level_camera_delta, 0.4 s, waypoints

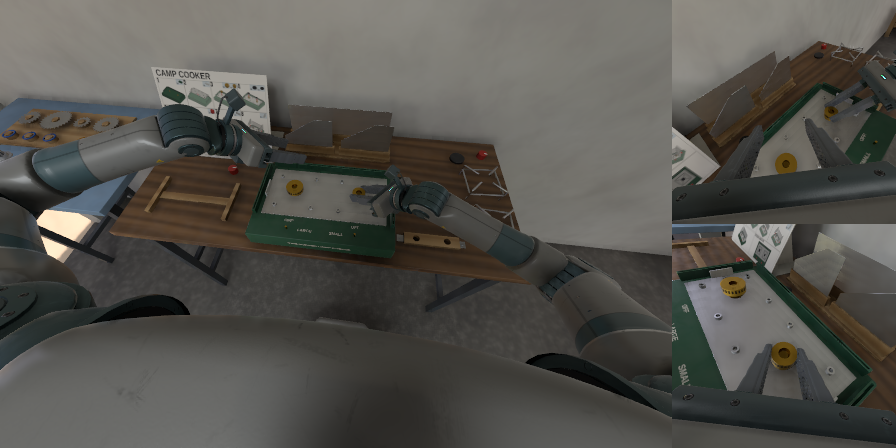R 76 591 451, -52 64 57, 73 -1 68, 40. L -119 436 477, 58 64 51, 67 -1 -75, 71. Base. Head 8 60. Camera 691, 0 87 50, 100 0 0

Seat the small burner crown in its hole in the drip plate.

R500500500500500500520 L495515520498491502500 B500500500
